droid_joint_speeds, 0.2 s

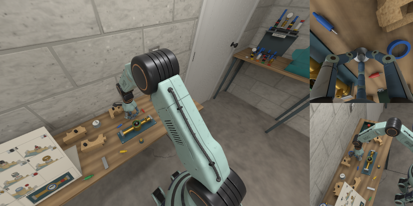R joints -2 35 93 -1 44 63, 525 18 21, 0 0 -100, 49 -87 0, 26, tips 0 -21 146, 18 10 146, -18 10 146. Torso joints 266. Base. Camera 39 164 655, 56 -40 -73, -58 -81 0

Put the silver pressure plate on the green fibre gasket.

[0.00, 0.04, -0.01, 0.00, -0.03, 0.00, 0.81, 0.000, 0.000, 0.000, 0.000, 0.000, 0.000, 0.000, 0.000, 0.000, 0.000, 0.000, 0.000, 0.00]
